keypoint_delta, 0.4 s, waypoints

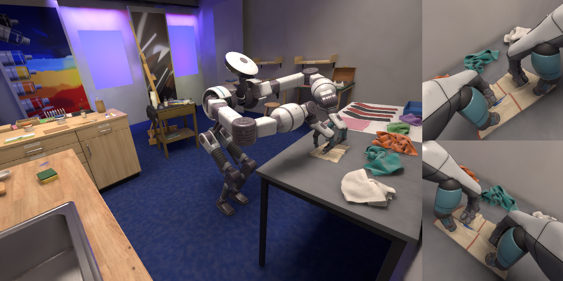R 620 561 1048, 2 98 17, 71 11 -69, 27, tips 21 34 154, 30 82 154, 6 82 154. L 719 560 1116, -18 98 4, -48 -12 87, 27, tips 21 -34 153, 30 -81 155, 5 -82 155. Base. Camera 1407, -3 41 91, 100 8 0

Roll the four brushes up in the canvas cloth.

R492501511510506487515498479t500500500i500500500m500501500 L492499509510506489514499480t500501500i500500500m500499500
